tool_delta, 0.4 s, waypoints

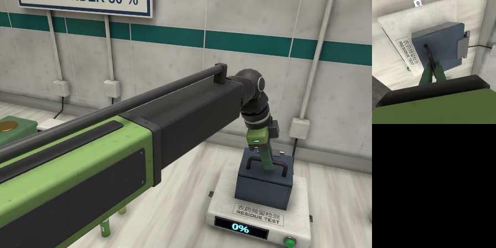R 246 462 651, 37 93 9, 31 -21 93, 12. Camera 651, 1 47 88, 100 -3 0

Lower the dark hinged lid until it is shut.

R500498503500506500498
